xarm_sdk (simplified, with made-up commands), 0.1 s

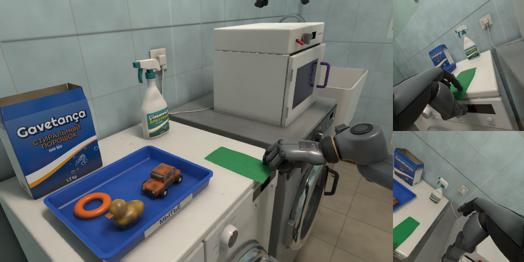R 501 35 417, 0 0 -100, 100 0 0, 96, tips 17 -13 122, 29 106 123, 6 107 125, -18 107 121. L 424 158 4, 50 0 -87, -76 -48 -44, 19, tips 17 -22 124, 26 -71 125, 6 -44 75, -13 -40 67. Camera 212 734 396, 59 -69 -43, -77 -63 -4
right.set_servo_cartesian([500.7, 35.1, 417.1, -180.0, 0.0, 90.0])
right.set_gripper_position(850)
right.move_thumb(16.8, -12.7, 121.9)
right.move_index(29.1, 106.0, 123.5)
right.move_middle(5.6, 107.0, 124.6)
right.move_ring(-18.0, 106.8, 121.1)
left.set_servo_cartesian([424.3, 158.3, 4.4, -153.0, -13.8, -64.3])
left.set_gripper_position(165)
left.move_thumb(16.9, -22.3, 123.6)
left.move_index(25.7, -71.3, 124.7)
left.move_middle(5.6, -43.7, 75.3)
left.move_ring(-13.1, -40.4, 67.2)

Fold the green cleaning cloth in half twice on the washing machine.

right.set_servo_cartesian([500.6, 35.1, 417.1, -180.0, 0.0, 90.0])
left.set_servo_cartesian([425.9, 160.0, 5.3, -153.0, -13.8, -64.3])
left.set_gripper_position(120)
left.move_thumb(17.0, -26.3, 123.6)
left.move_index(25.7, -67.3, 124.7)
left.move_middle(5.6, -44.0, 75.7)
left.move_ring(-13.1, -40.4, 67.5)
